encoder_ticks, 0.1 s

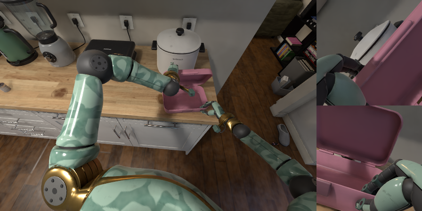R joints 67 39 85 79 47 -1 -118, 516 -50 37, 16 64 -75, 89 24 39, 0, tips 13 30 105, 18 42 105, 3 43 105. L joints 122 16 43 99 47 64 -61, 543 126 161, 42 12 -90, -86 -26 -43, 66, tips 13 0 104, 18 -79 105, 4 -78 105. Torso joints 763. Camera 123 26 581, 51 21 -84, 38 -93 0
2810,2489,3012,2945,2588,2033,703,0,13,30,105,18,42,105,3,43,105,3436,2232,2540,3174,2582,2772,1357,66,13,0,104,18,-79,105,4,-78,105,763

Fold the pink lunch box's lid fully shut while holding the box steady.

2811,2488,3011,2942,2588,2032,703,0,14,38,102,17,36,103,3,39,103,3434,2233,2534,3227,2531,2795,1406,66,13,0,105,18,-79,106,4,-78,105,763
